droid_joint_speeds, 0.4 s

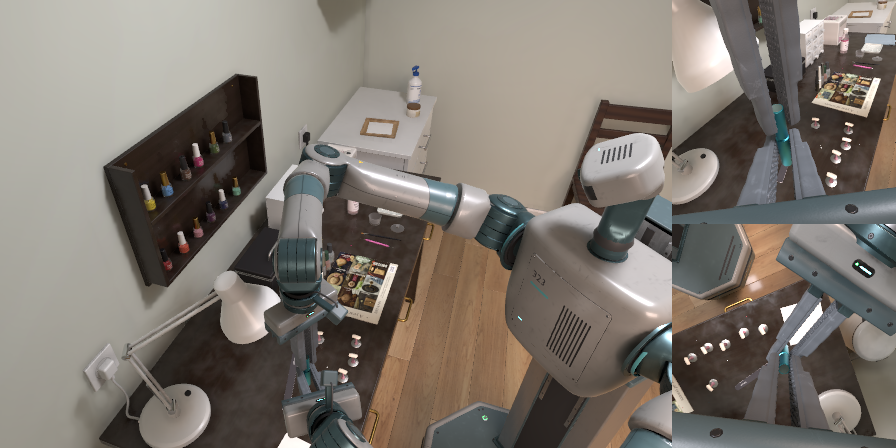R joints 109 33 -93 98 -73 95 -39, 601 -157 331, -1 1 -100, 97 25 0, 13. L joints 67 16 -58 90 -78 62 -38, 600 -162 280, -14 -87 -48, -99 16 0, 15. Torso joints 667. Camera 788 361 1094, -34 -71 -62, -90 44 0

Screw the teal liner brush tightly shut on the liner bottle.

[0.13, -0.03, -0.20, -0.02, 0.09, -0.12, 1.90, 0.92, -0.01, 0.12, -0.10, 0.34, -0.47, -0.30, 0.66, 0.93, 0.001]
